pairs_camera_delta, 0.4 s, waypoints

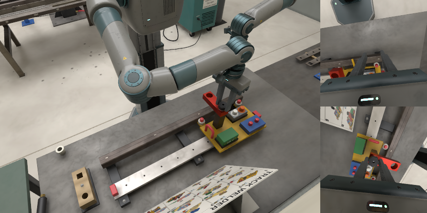R 261 -7 822, 5 66 75, -60 -58 55, 38. L 339 -157 984, 5 65 76, 88 -39 28, 50. Base. Camera 835, -5 -65 -76

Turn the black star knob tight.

R: position x=+1 y=+0 z=+0 rotation rx=+0.0 ry=-0.1 rz=+0.1 grip=+16 | L: position x=+0 y=+0 z=+0 | base forward=+0 left=+0 turn_left=+0.0
